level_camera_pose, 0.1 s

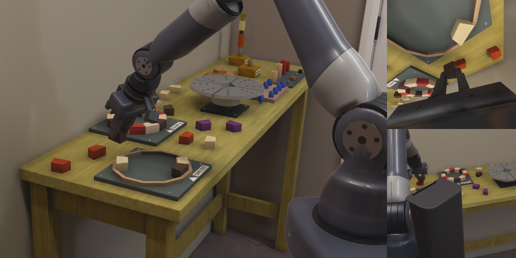R -152 476 1231, -36 86 35, -68 1 -73, 25. Base. Camera 552, 2 35 94, 100 -5 0
R462619558464586535432501427025 B500500500

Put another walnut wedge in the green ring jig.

R466619546466586537426501432020
